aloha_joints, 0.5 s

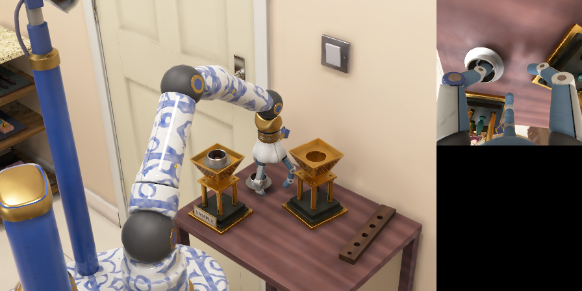R joints -56 48 -29 86 26 54 104, 485 321 44, 0 0 -100, 9 -100 0, 70, tips 0 -43 147, 38 22 147, -37 22 147. Torso joints 498. Camera -175 -1080 1171, 29 79 -54, 92 -38 -5
[-0.974, 0.833, -0.501, 1.493, 0.456, 0.935, 1.820, 0.49, 0.000, -0.043, 0.147, 0.038, 0.022, 0.147, -0.037, 0.022, 0.147, 0.498]

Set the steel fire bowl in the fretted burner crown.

[-0.983, 0.792, -0.518, 1.481, 0.434, 0.987, 1.834, 0.49, 0.000, -0.042, 0.146, 0.038, 0.021, 0.147, -0.037, 0.022, 0.147, 0.498]
